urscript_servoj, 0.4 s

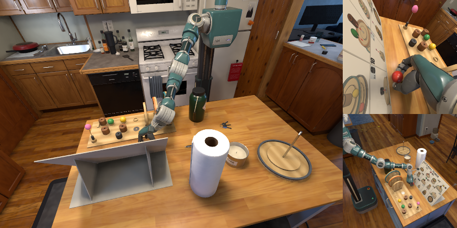R joints 49 30 -7 29 -10 -78 112, 581 -573 24, 22 -6 -97, -56 -83 -8, 31, tips 15 20 125, 24 67 126, 6 64 126, -10 42 57, -22 41 52. Torso joints 871. Base. Camera 1122 -534 667, -76 14 -64, 21 98 -4
servoj([0.8515, 0.5208, -0.1193, 0.5003, -0.1804, -1.3658, 1.9620])
rq_move(174)
set_thumb([0.015, 0.020, 0.125])
set_index([0.024, 0.067, 0.126])
set_middle([0.006, 0.064, 0.126])
set_ring([-0.010, 0.042, 0.057])
set_little([-0.022, 0.041, 0.052])
set_torso([0.871])
set_base([0.000, 0.000, 0.0000])

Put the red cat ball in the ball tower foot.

servoj([0.7975, 0.5364, -0.0978, 0.7067, -0.1657, -1.5208, 1.9290])
rq_move(213)
set_thumb([0.016, 0.036, 0.121])
set_index([0.023, 0.059, 0.124])
set_middle([0.005, 0.056, 0.123])
set_ring([-0.011, 0.042, 0.057])
set_little([-0.021, 0.041, 0.051])
set_base([0.000, 0.000, -0.0001])
